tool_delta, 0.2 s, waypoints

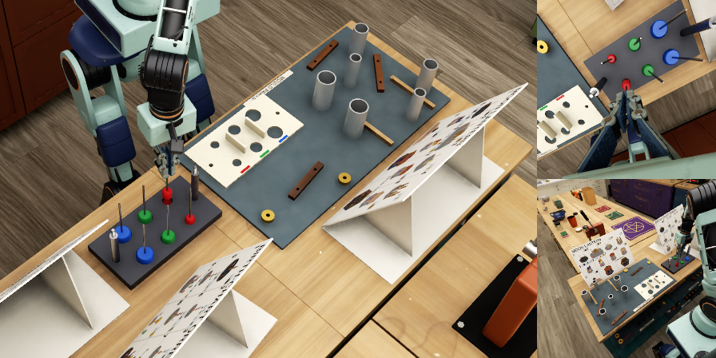R -80 1402 1028, -1 100 -1, -85 -1 -52, 2. Base. Camera 1539, 7 81 58, 100 -9 0

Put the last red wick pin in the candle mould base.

R500500503500500500498 B500500500
